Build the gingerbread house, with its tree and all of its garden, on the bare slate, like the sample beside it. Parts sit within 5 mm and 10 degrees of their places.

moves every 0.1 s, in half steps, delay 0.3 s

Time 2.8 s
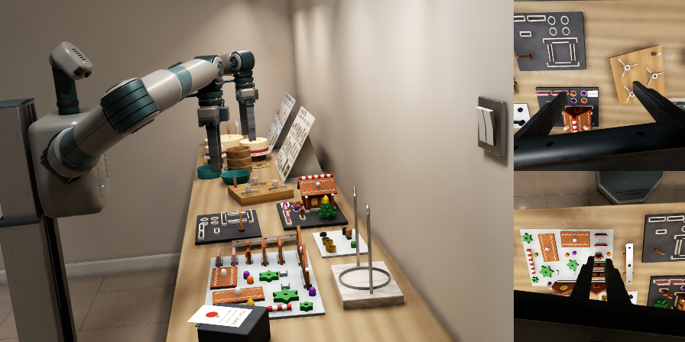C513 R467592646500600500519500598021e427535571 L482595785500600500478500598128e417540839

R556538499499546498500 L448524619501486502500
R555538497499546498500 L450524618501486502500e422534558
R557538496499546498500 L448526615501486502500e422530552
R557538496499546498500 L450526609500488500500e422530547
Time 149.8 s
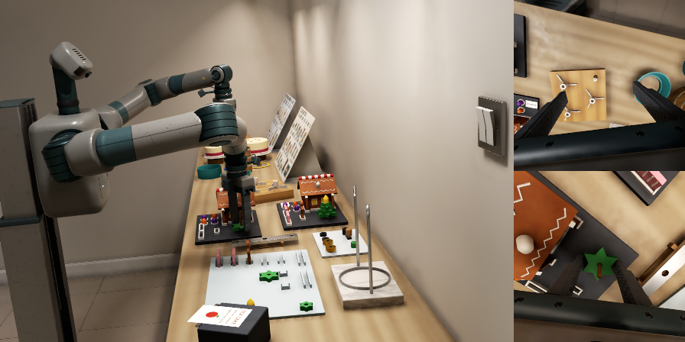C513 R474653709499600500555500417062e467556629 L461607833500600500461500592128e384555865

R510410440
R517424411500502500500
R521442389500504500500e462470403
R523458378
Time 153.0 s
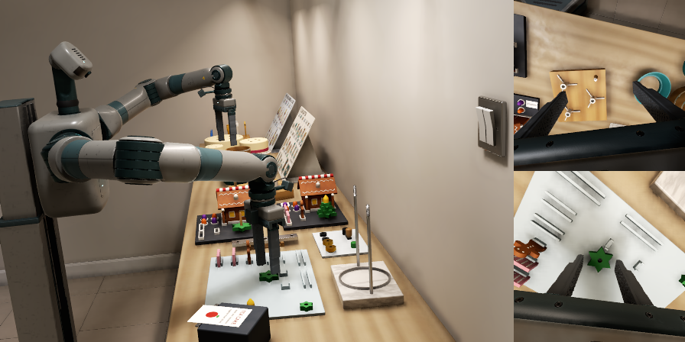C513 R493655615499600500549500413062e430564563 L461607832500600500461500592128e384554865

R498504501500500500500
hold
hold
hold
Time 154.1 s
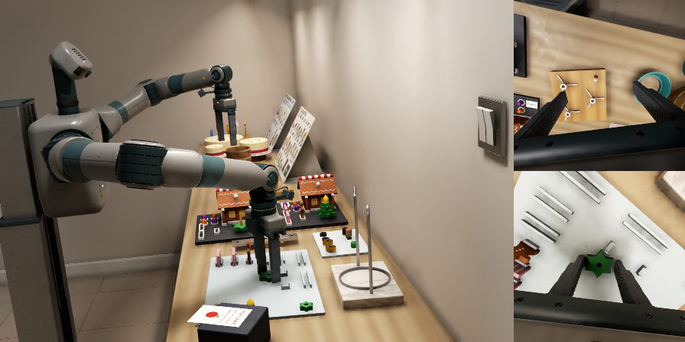C513 R493658615500600500549500413059e431565564 L461607832500600500461500592128e384554865

hold
R497500499499500498497
hold
R497498499500500500497
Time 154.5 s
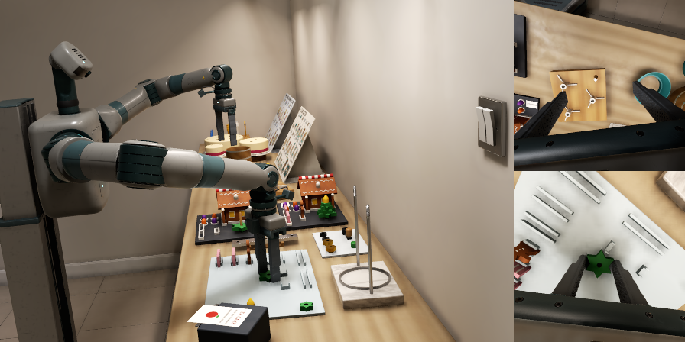C513 R493658615500600500549500413053e431565564 L461607832500600500461500592128e384554865

hold
R500498500500500500497
hold
hold
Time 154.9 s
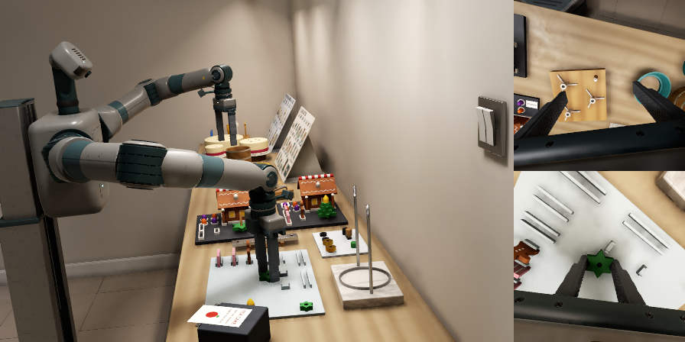C513 R493658615500600500549500413047e431565564 L461607832500600500461500592128e384554865

R497490499
R497476499
R498454505
R495432515500502500500
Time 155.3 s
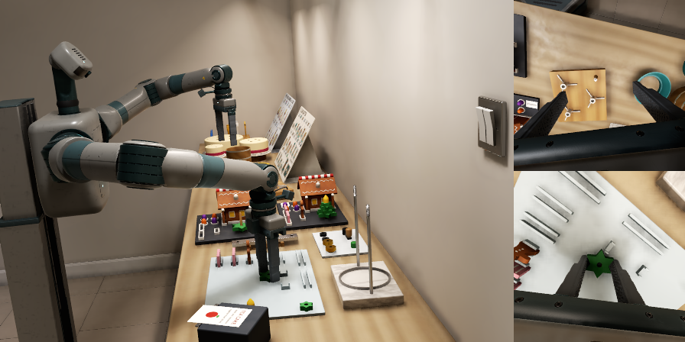C513 R493658615500600499549500413047e431565564 L461607832500600500461500592128e384554865

R490420534500506500500e507462512
R482418562500508500500
R480428588500512500500
R475442606501514502500
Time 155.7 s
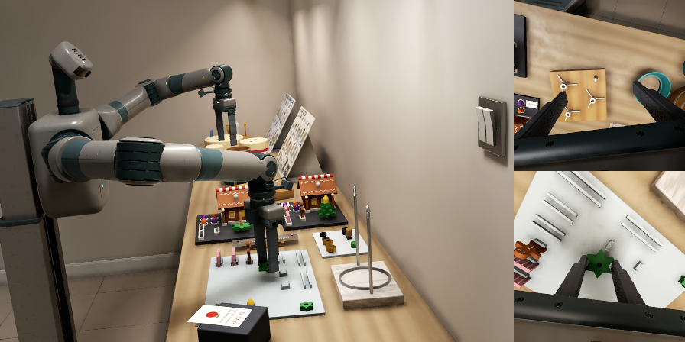C513 R493647619500600500547500412047e430562564 L461607832500600500461500592128e384554865

R474456615501516502500
R472466620501516502500e554466562
R473474622500516500500e557468569
R471478623500518500500e557468576
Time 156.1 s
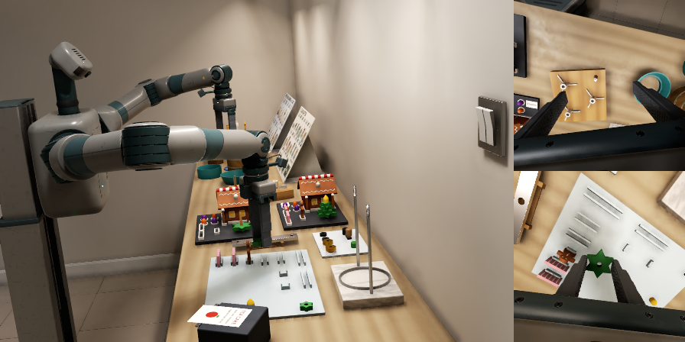C513 R489638634500600500541500409047e436555570 L461607832500600500461500592128e384555865

R471484623502518499500e558476582
R472488624502518499500e556474587
R472492624502516499500
R472494624500516500500
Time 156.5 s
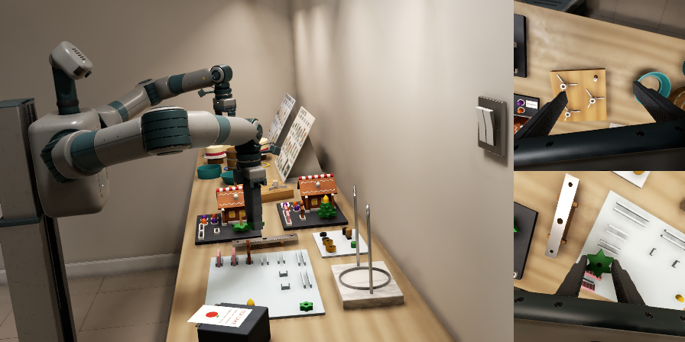C513 R484634659500600499530499405047e445549583 L461607832500600500461500592128e384554865

R472498624500516500500
R472502624503516501500
R473504622503516501500e543490610
R473508617502516499500
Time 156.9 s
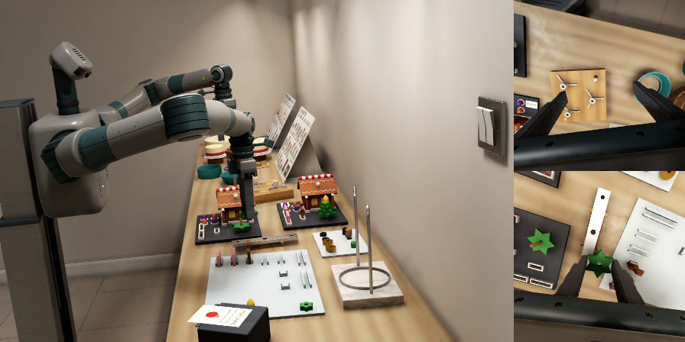C513 R480633678500600499521499402047e455545600 L461607833500600500461500592128e384555865

R474510608502516499500
R477512592502514499500
R483512568502510499500
R489512541
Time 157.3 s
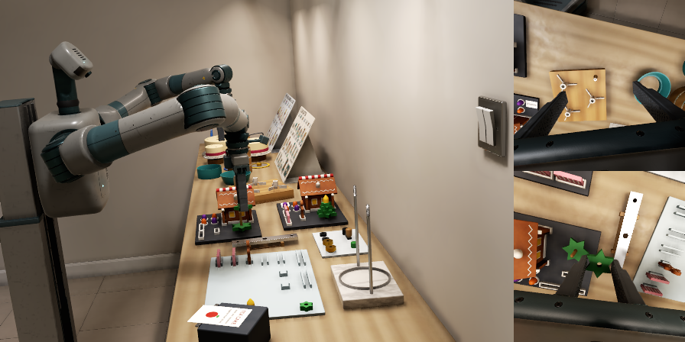C513 R475635701500600499511499401047e462544618 L461607833500600500461500592128e384554865

R494510522
hold
hold
hold
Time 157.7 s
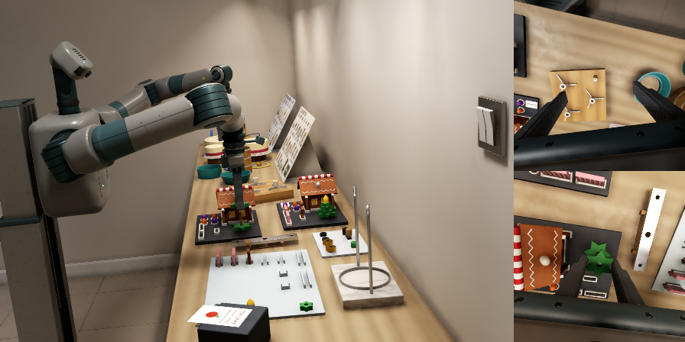C513 R474637708500600500507500400047e464545627 L461607833500600500461500592128e384554865

hold
hold
R498498496
R498498494500502500500
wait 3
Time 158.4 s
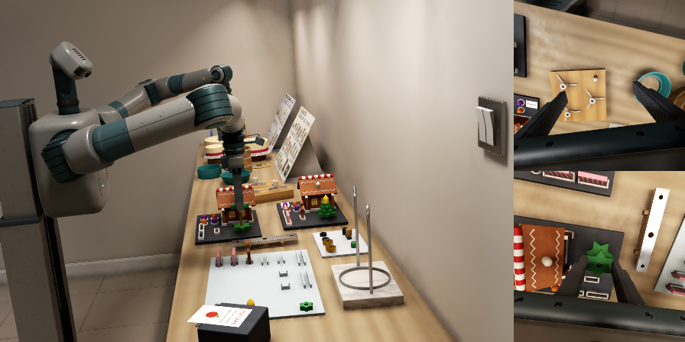C513 R474637709500600500507500400047e464545628 L461607833500600500461500592128e384554865

R499510498
R499520498500498500500
R499526498
R499526498
R499528498
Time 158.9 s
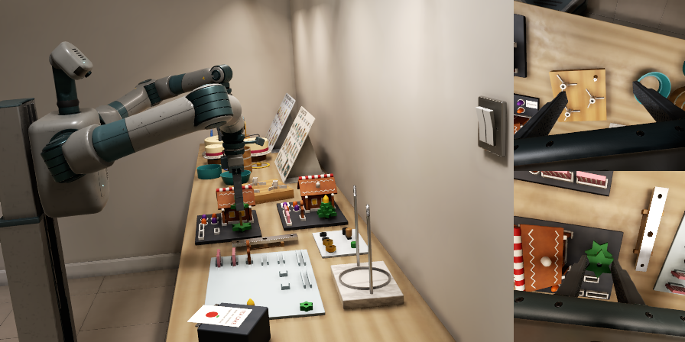C513 R474638708500600500507500400047e464546628 L461607833500600500461500592128e384554865

R497534499
R497542499
R499544498
R498538496
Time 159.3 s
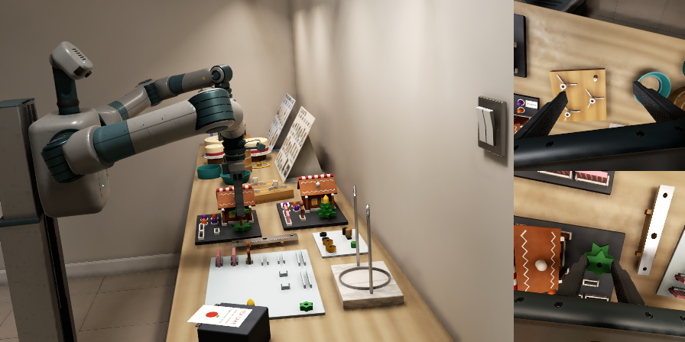C513 R474643708500600500507500400047e465549628 L461607833500600500461500592128e384554865

R498528496
R497516497
hold
R499500498
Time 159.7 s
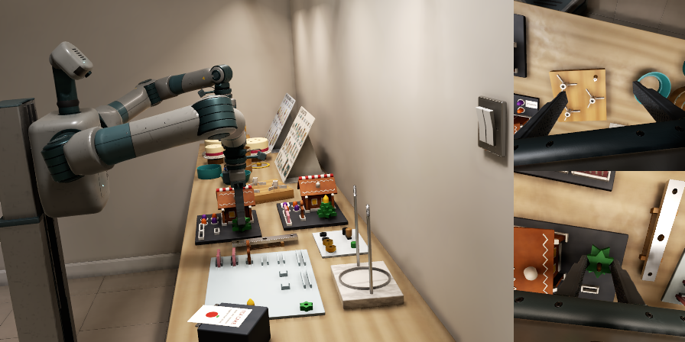C513 R474651708500600500507500400047e467554629 L461607833500600500461500592128e384554865

hold
hold
R499500498500500500508
hold
hold
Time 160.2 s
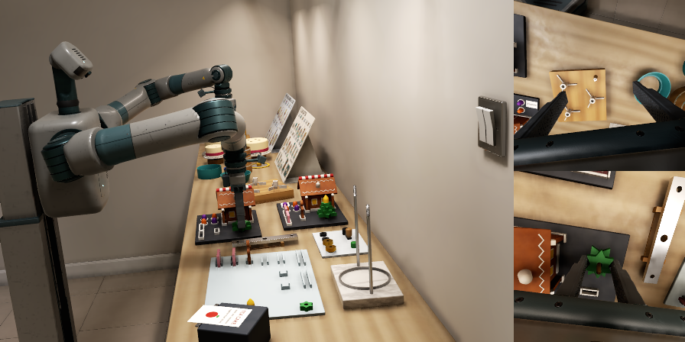C513 R474652708500600500507500400047e467554629 L461607833500600500461500592128e384554865

hold
R497490499
R497474499e496480502
R498450490
R497428477
